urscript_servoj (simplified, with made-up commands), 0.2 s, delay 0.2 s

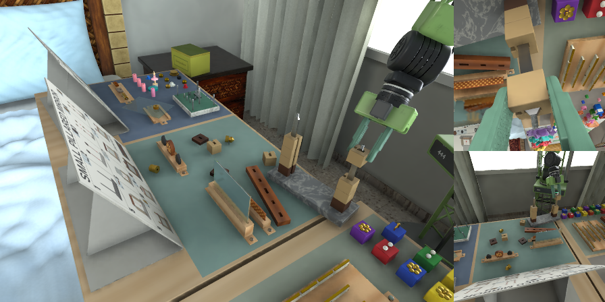R joints -10 19 142 119 17 -146, 611 158 185, 40 33 -86, -64 77 0, 35. Torso joints 573. Base. Camera 957 686 585, -6 -80 -59, -100 4 4
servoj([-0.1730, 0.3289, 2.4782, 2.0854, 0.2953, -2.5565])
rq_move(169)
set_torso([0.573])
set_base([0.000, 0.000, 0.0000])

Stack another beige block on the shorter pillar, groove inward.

servoj([-0.1753, 0.4185, 2.5215, 2.4017, 0.3768, -2.8795])
rq_move(255)
set_base([0.000, 0.000, -0.0001])
